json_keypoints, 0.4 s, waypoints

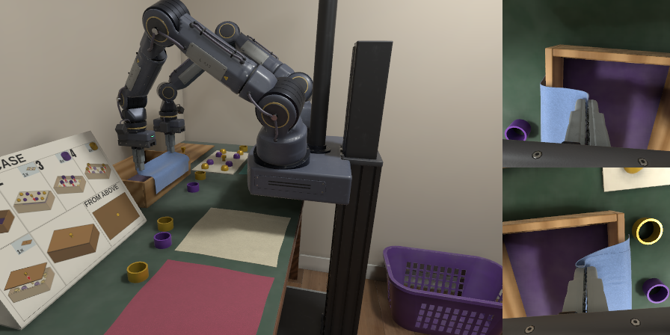R 538 -99 118, -1 0 -100, -100 1 1, 2. L 537 122 117, -1 0 -100, 100 -1 -1, 2. Base. Camera -65 1034 464, 22 -92 -32, -97 -24 2
{"right": {"points": [538.5, -98.8, 238.1, 548.6, -98.9, 118.1, 526.7, -98.8, 118.2]}, "left": {"points": [538.3, 122.0, 237.2, 548.4, 121.6, 117.2, 526.5, 121.7, 117.3]}, "base": [0.0, 0.0, 0.000]}

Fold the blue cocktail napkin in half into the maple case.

{"right": {"points": [561.0, -98.8, 194.9, 570.5, -98.9, 74.9, 550.5, -98.8, 75.0]}, "left": {"points": [560.7, 121.8, 194.1, 570.3, 121.4, 74.1, 550.3, 121.5, 74.1]}, "base": [-0.2, -0.1, 0.000]}
